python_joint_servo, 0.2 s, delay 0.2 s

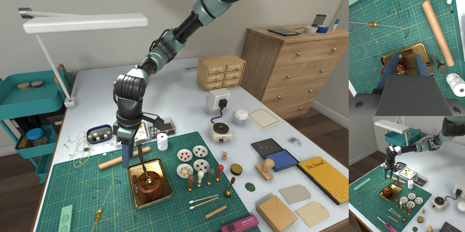R joints 47 47 -101 108 38 -86 87, 432 139 111, 20 8 -98, -40 -91 -15, 34. Torso joints 675. Camera 400 504 554, -25 -74 -62, -95 31 0
arm.servo_j([0.825, 0.814, -1.754, 1.881, 0.661, -1.495, 1.518])
arm.gripper.move(0.034)
torso.move(0.675)

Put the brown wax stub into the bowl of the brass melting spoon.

arm.servo_j([0.761, 0.841, -1.740, 1.848, 0.708, -1.503, 1.470])
